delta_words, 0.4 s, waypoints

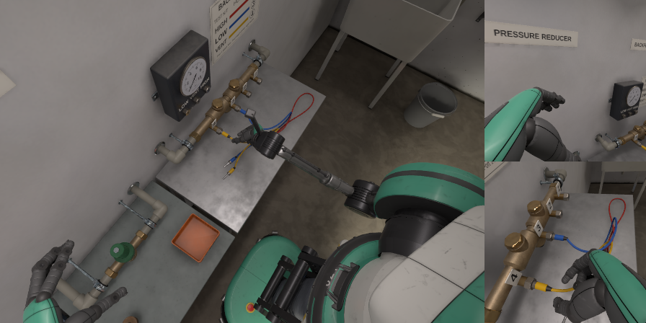R 43 835 461, -67 73 12, 51 34 80, 13, tips 15 27 124, 15 67 125, 6 43 74, -10 40 66, -21 39 59. L -212 502 15, 22 65 73, 71 40 -58, 96, tips 15 12 123, 21 -106 124, 4 -106 125, -13 -107 122, -28 -104 102. Base. Camera 990, 6 91 40, 100 -7 0

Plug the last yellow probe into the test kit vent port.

R right 22 down 6 near 21 tipaway 3 ccw 11 close 1t500500500i500500500m500500500r500500500l500500500 L right 0 B500500500
